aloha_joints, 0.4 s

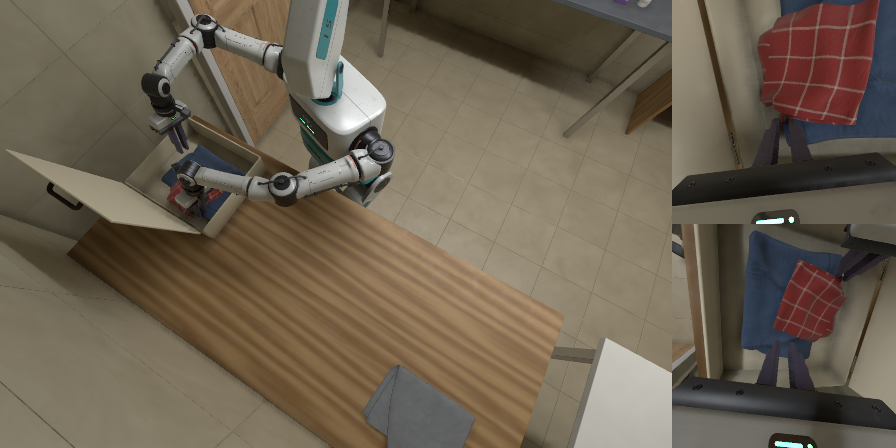R joints 111 57 -99 95 98 -85 -71, 529 -305 153, 23 8 -97, 92 32 24, 15. L joints 91 -13 -92 40 -98 76 -18, 617 -98 54, 29 -9 -95, -92 -31 -25, 17. Torso joints 269. Base. Camera 462 571 1119, -19 -27 -94, -79 62 -1
[1.597, -0.224, -1.602, 0.703, -1.707, 1.322, -0.316, 0.13, 1.938, 0.999, -1.723, 1.658, 1.702, -1.479, -1.246, 0.12, 0.269, 0.000, 0.000, 0.000]

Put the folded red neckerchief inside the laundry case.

[1.599, -0.196, -1.632, 0.758, -1.759, 1.261, -0.282, 0.13, 1.939, 0.999, -1.723, 1.658, 1.702, -1.479, -1.246, 0.12, 0.269, 0.000, 0.000, 0.000]
